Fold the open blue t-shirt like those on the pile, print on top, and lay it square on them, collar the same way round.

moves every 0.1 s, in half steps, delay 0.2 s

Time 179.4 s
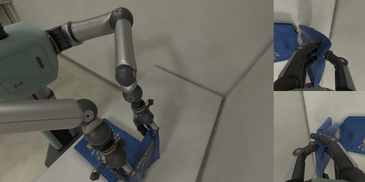C548 R500648287540588475426547549004t500496642i523486639m500517647r477508645e406555281 L525649326540588475574453451006t500513645i523497646m500490647r477497646e486557412

R469502520500500502500 L469502520500498502500
R469504520 L469504520
R469506518502502502500e496494498 L471506520502500502500
R469506518 L469506520
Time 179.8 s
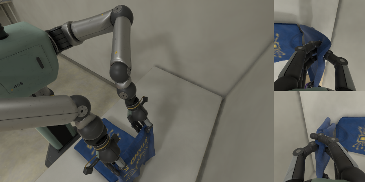C548 R493649292538589476425545549004t500496642i523486639m500517647r477508645e404553279 L518650331538589476575455451006t500513645i523497646m500490647r477497646e486556417

R469506518 L469506520
R467506520 L469506520
R469504520502500502500 L471504518502500502500
R471504516m500479492 L473504516
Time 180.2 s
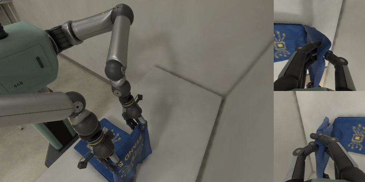C548 R486651296538590476425544550004t500496642i523486639m500517647r477508645e402552278 L512652335538590477575456451006t500513645i523497646m500490647r477497646e486556420

R475504515 L475504515
R481502511 L479502513
R486500507 L488500507
L492498504
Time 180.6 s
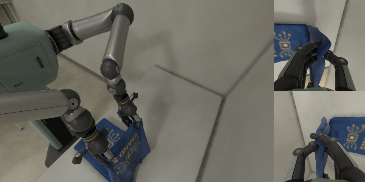C548 R481652300537590477425543550004t500496642i523486639m500517647r477508645e401551278 L506653338537590478575457450006t500513645i523497646m500490647r477497646e487556421

L496498502
hold
hold
hold
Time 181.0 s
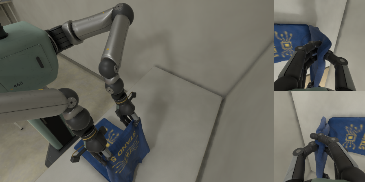C548 R480652300537590477425543550004t500496642i523486639m500517647r477508645e401551277 L505653339537590478575457450006t500513645i523497646m500490647r477497646e487556421

hold
R496498500500500500500
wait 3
R494502504 L494500504
R490506505500500500500 L492504506
R486510507 L485510509
R481512509 L481514511500500502500
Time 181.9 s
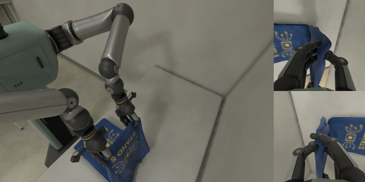C548 R479653301536590477425543550004t500496642i523486639m500517647r477508645e401552277 L505654340537590478575457450006t500513645i523497646m500490647r477497646e487556422

R477518513500500502500 L477518513
R475520515 L477520515e500504496
R475522515 L475522515502500500500e500504494
R475520515502500500500e504506500 L477520515
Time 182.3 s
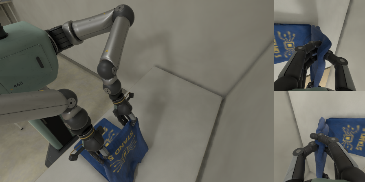C548 R476657303536591478424542550004t500496642i523486639m500517647r477508645e402553277 L501657342536591478576458450006t500513645i523497646m500490647r477497646e487558422

R475520515 L475520515
R475520515 L475520517500500502500
R475522515500500502500 L475520517
R475520515 L477520515
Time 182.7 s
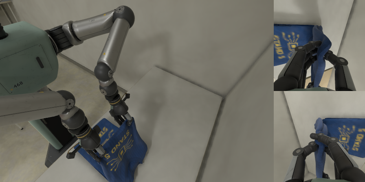C548 R471662306535591478424541550004t500496642i523486639m500517647r477508645e403554277 L496662345535591478576459450006t500513645i523497646m500490647r477497646e488559422

R475520515 L477522515
R475522515 L477522515502500502500
R475522515502500502500 L475522515
R477522513 L477522513
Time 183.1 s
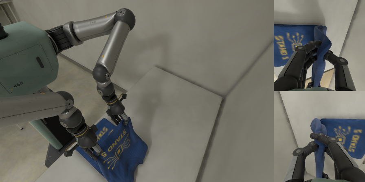C548 R466667310534591478424541550004t500496642i523485639m500517647r477508645e405557278 L491668349534592479576460449006t500513645i523497646m500490647r477497646e489562422

R477524513 L477522513
R477524513 L479522513
R477524513500500502500 L479524515502500502500
R477522513 L477524513
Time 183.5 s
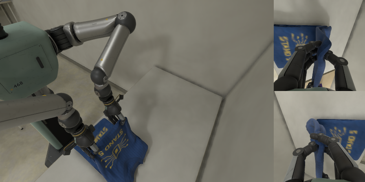C548 R461673313533592479423539551004t500496642i523485639m500517647r477508645e407560278 L487673351534592479577460449006t500513645i523497646m500490647r477497646e490565421

R477522513 L477524513
R477524513502500500500e508512504 L479524513500498502500
R477524515e508514502 L479522515
R477522515502500502500e510518505 L477524515e510536505
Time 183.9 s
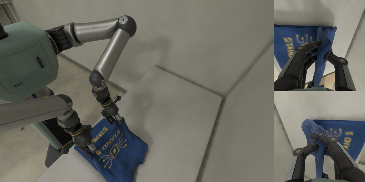C548 R457678315532592480423538551004t500496642i523485639m500517647r477508645e409563279 L482679354532593480577462449006t500513645i523497646m500490647r477497646e491569419

R477522513 L477524513e510538503
R477524513 L479524515502500502500
R477524513 L479522513
R477522513500500502500 L477522513
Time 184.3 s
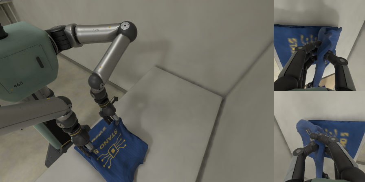C548 R452684318531593481422537551004t500496642i523485639m500517647r477508645e411567280 L478685357531593481578463449006t500513645i523497646m500490647r477497646e492575419

R479522511 L477522513
R481518511 L481518511
R486512507 L488512507500500502500
R490508505 L490508505
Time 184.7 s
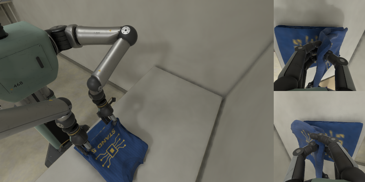C548 R449689321530593481422536551004t500496642i523485639m500517647r477508645e413571282 L474689360531593481578464449006t500513645i523497646m500490647r477497646e493579417

R494504502502500500500
R496500500
R496498500500500500500 L498498500
hold
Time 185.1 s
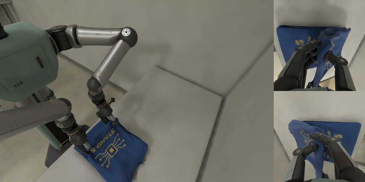C548 R448690321530594481422535552004t500496642i523485639m500518647r477508645e414572282 L473691360530594481578465449006t500513645i523497646m500490647r477497646e493580417

hold
hold
hold
R494500500 L494500502
R492504502 L492504504
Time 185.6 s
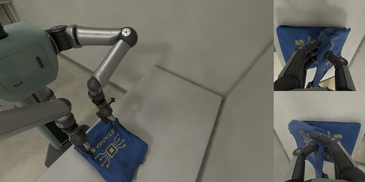C548 R448690322530594481422535551004t500496642i523485639m500518647r477508645e414572282 L473691360530594481578465449006t500513645i523497646m500490647r477497646e493580418

R488510505 L490510505502500500500
R485514509 L486514507e502524500
R483518509 L483516509e503538510
R481520511502500502500 L483518511
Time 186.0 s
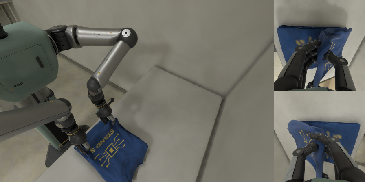C548 R446692322530594481422535551004t500496642i523485639m500518647r477508645e415574283 L472693361530594482578465449006t500513645i523497646m500490647r477497646e493583417

R479520511 L481520513500500500500
R479520511 L479522511
R479520511 L481520511502500502500
R481518509500500502500e508514508 L481520511
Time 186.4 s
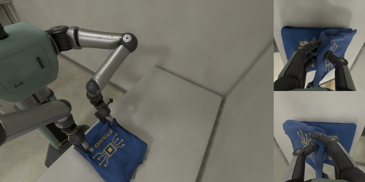C548 R443696325529594482422534552004t500496642i523485639m500518647r477508645e416578284 L468697363529594482578465449006t500513645i523497646m500490647r477497646e493589417

R481518509e508514508 L481520511
R481520511e508518508 L481520511
R481520511e506520506 L481518511e500534508
R479520511502500500500e506520504 L479520513500500502500e501544522
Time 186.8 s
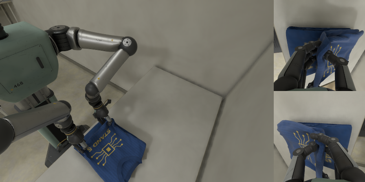C548 R439701327528594482421533552004t500496642i523485639m500518647r477508645e418582287 L465702366528594483579467448006t500513645i523497646m500490647r477497646e493593415

R479518513 L479518513e497534514
R479516513 L481516513e496522502
R477518513500500502500 L479516513e496520498
R477518511e500532498 L479516511502500500500
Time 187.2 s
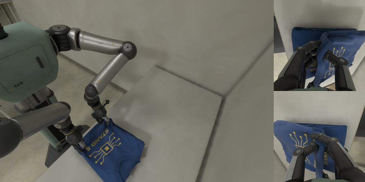C548 R436705330528595483421533552004t500496642i523485639m500518647r477508645e420586289 L461706368528594483579467448006t500513645i523497646m500490647r477497646e493600417

R481516511e497540490 L479516511
R481514509e497536490 L481514509
R486508507 L486508507
R490504505 L492504506
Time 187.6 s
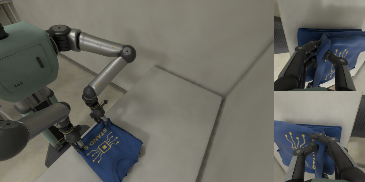C548 R432709332527595483421532552004t500496642i523485639m500518647r477508645e420593288 L457710371528595483579468448006t500513645i523497646m500490647r477497646e492604415

R494502504 L494502504
hold
hold
L498498500
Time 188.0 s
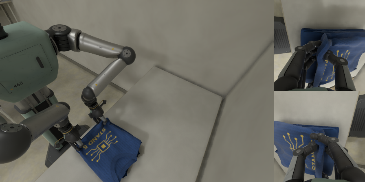C548 R430711333527595483421532552004t500496642i523485639m500518647r477508645e420594289 L456711372528595483579468448006t500513645i523497646m500490647r477497646e492605415

hold
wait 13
Rt500518488i500504502m500483493r500491496 L498498500500500502500t500472484i500511494m500515493r500511494
Rt500497498i500523507m500498498r500507500 Lt500493494i500492499m500498498r500492499
R496498500t500472503i500544509m500516500r500526502 Lt500519500i500471501m500477500r500470501
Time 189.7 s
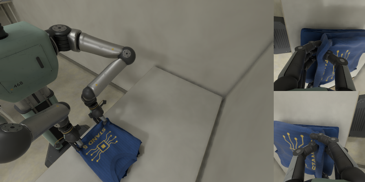C548 R430711333527595483421532552004t500496642i523486639m500518647r477508645e420594289 L456711371527595483579468448006t500513645i523497646m500489647r477497646e492605416

Rt500467504i500546507m500522500r500531502 Lt500529500i500465501m500471500r500465501
Rt500460502i500540502m500524499r500527501 Lt500534500i500468500m500471499r500467500
Rt500476501i500533498m500519498r500515500 Lt500521500i500482499m500485499r500483499
Rt500488499i500527496m500513498r500506499 Lt500509499
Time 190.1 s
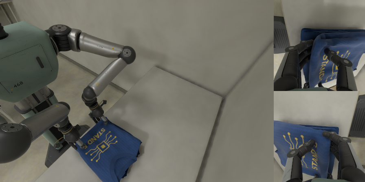C548 R430710333527595483421532552049t500469645i523527647m500536647r477535647e420594289 L456711372527595483579469448051t500533645i523467647m500465647r477466647e492605416

Rt500497500i500520497r500501500 Lt500502500i500498500r500499500
Ri500500501m500498500
R498498500i500491502m500494501
Ri500488502m500493501 L496496502
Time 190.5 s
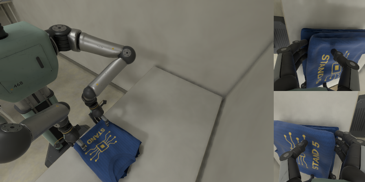C548 R430710333527595483421532552073t500457645i523553644m500548645r477541647e420594289 L456711372527595483579469448066t500542645i523459647m500459646r477459646e492605416

R496496502 L494494502
R494494504 L492494504
R492494504 L490494503
R492496504 L490496503
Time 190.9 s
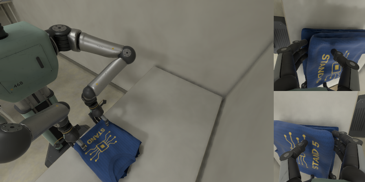C548 R430710333527595483421532552066t500457645i523542646m500541646r477540647e420594289 L455711372527595483579469448066t500542645i523459647m500459646r477459647e492604416

R494496504 L492496502
R494496504 L492494504
R494494504 L492494504
R494494504 L492494504
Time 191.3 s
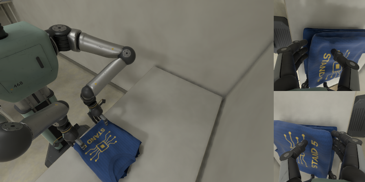C548 R429709334527595483421532552066t500457645i523541646m500541646r477540647e420594290 L454710373527595483579469448066t500542645i523459647m500459646r477459647e492604415

R492496504 L492494504
R492496502 L492496502
R492496502 L492496502
R494494504 L492494504
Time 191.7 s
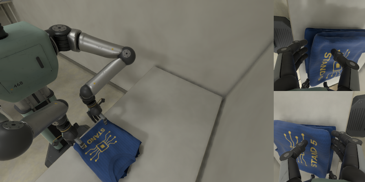C548 R428708334527595483421532552066t500457645i523541646m500541646r477540647e421594291 L453709373527595483579469448066t500542645i523459647m500459646r477459647e492604414

R494494504 L492494504
R494496504 L492496504
R492496504 L492496504
R492496504 L492494504
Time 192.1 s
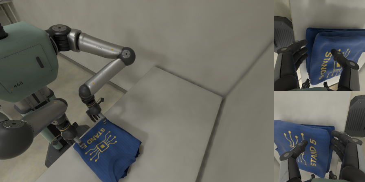C548 R427708335527595483421532552066t500457645i523541646m500541646r477540647e421593291 L451708374527595483579469448066t500542645i523459647m500459646r477459647e492604413

R494496502 L492494504
R494496502 L492496502
hold
hold
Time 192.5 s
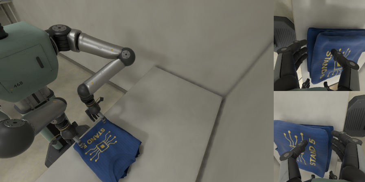C548 R426707336527595483421532552066t500457645i523541646m500541646r477540647e421593292 L450707375527595483579469448066t500542645i523459647m500459646r477459647e492604411

hold
R500490498 L500490500
R500480496 L502480498500498500500
R502468494502498502500 L506466496
R507458490 L508456496500498502500
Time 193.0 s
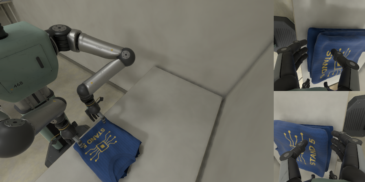C548 R426706335527595483421532552066t500457645i523541646m500541646r477540647e421591291 L451706375527595483579469448066t500542645i523459647m500459646r477459647e492603411

R507448486502498502500 L512444497502498502500
R509442485502498504500 L516440497502498502500
R509442479502498504500 L524442497502498504500
R508446470502500504500 L530444502504500504500e505444556
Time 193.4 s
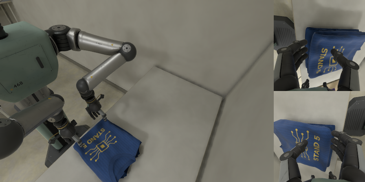C548 R428696333525595485419530551066t500457645i523541646m500541646r477540647e417582285 L453696374525595484581470449066t500542645i523459647m500459646r477459647e493593415

R510446467504502506500 L534444502504500504500e500442560
R510446467504500506500 L532444502504500506500
R508446466504500504500 L532444502504500506500
R510446467504500504500e450454461 L534444502504500504500
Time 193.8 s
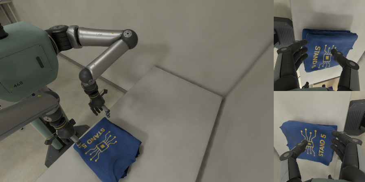C548 R430684327522597486418526552066t500457645i523541646m500541646r477540647e409571276 L460685374522597486582474449066t500542645i523459647m500459646r477459647e493581428

R510448467504500506500 L532446502504498504500e486446537
R510446467504500506500 L532446500504498504500e484442533
R510446465504502506500 L534444500504500504500e484456537
R510450467504502504500 L532446502504500506500
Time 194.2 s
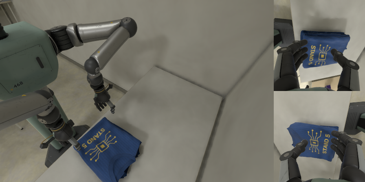C548 R433673319518598489417521552066t500457645i523541646m500541646r477540647e398562268 L468673375518598489583479449066t500542645i523459647m500459646r477459647e490570439

R510452471504500504500 L528450502504500506500
R508458474504500504500 L524458501504500504500
R505470482 L518468501e491480510
R503480488500500502500 L512478501502500500500e492480504
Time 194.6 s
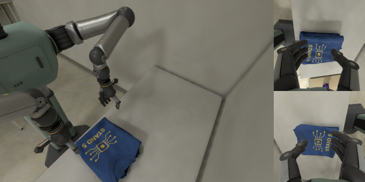C548 R436662312514599491416517552066t500457645i523541646m500541646r477540647e389556263 L475662375514599491584484448066t500542645i523459647m500459646r477459647e487565446

R498488494500500502500 Le496488500
hold
hold
R498500500
